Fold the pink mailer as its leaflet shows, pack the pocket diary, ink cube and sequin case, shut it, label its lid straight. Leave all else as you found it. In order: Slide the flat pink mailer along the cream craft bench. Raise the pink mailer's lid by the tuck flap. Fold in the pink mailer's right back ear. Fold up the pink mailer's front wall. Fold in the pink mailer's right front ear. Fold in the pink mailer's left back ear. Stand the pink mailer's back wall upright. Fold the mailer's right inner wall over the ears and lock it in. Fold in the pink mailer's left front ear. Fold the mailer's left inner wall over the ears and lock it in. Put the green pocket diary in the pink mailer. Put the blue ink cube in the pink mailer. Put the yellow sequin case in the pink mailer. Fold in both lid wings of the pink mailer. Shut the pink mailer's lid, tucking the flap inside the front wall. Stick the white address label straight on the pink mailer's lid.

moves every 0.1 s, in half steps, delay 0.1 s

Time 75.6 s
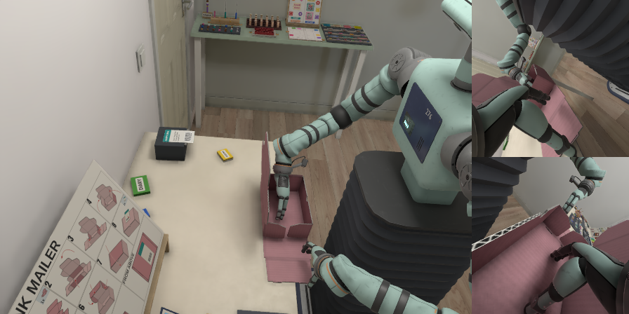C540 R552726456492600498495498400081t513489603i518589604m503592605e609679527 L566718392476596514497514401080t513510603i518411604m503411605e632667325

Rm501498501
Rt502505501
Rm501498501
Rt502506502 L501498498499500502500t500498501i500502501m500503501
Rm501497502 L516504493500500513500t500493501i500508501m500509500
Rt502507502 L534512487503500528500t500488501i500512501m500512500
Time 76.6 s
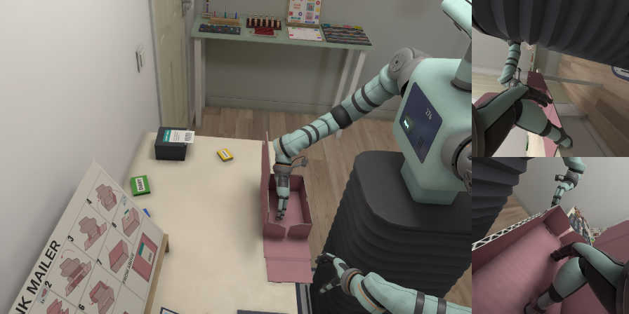C540 R552726456492600498495497400081t513489603i518589604m503591605e609679527 L576724387446582517491515402063t513496607i518423606m503418605e655668328

Rt502509502m501495501 L473558495500502528500t500505498i500500499m500504500
Rt503508502 L451556503500500516500t500500499
Rt503507501m502494501 L449530505501502508500t500497500i500501500
Rt502506501 L461496504505506504500t500481500i500512500m500507499
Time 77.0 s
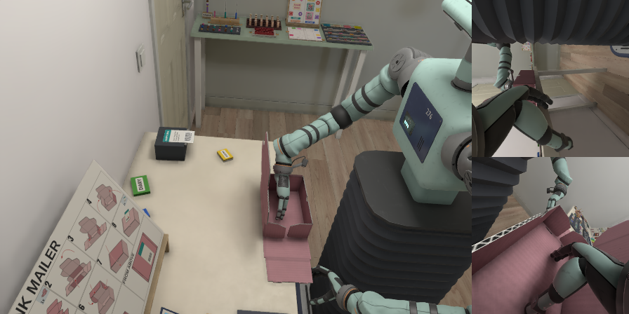C540 R552726456492600498495498400081t513489603i518589604m503591605e609679527 L568736387432570519487514402063t513499605i518424605m504423605e657677340

L476460504508510499500t500498500i500502500m500501500
Rt502504500m502494501 L485434506511512496500i500497499m499499500
L486422517519516490500i500493500
L484420528528522482500i500496500m499498500
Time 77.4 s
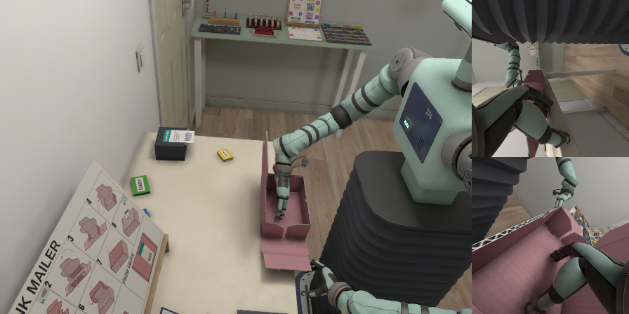C540 R552726456492600498495498400081t512490603i518589604m503590605e609679527 L565726388434570529480521404057t513495605i518426605m504424605e653675336

Rt502504501 L481430541533526473500
L478442555537526465500
L480456567535522461500m499499500
Rt502505501m501496502 L482468574531518463500
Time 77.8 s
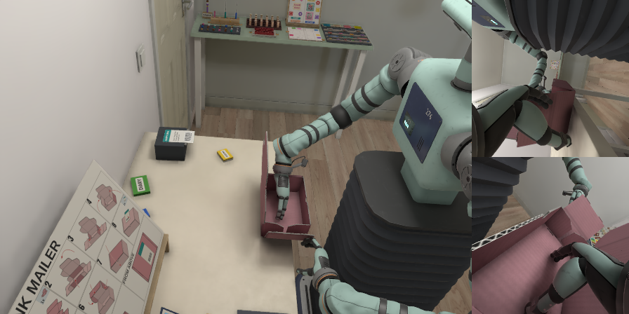C540 R552726456492600498495498400081t513489602i518589604m504588605e609679527 L561713399457570557471549418061t513497605i518424605m504424605e638673331

Rt502505501 L485476581528514466500
Rm500497502 L485482581527510468500
L484488572519508471500
L483494561511504475500
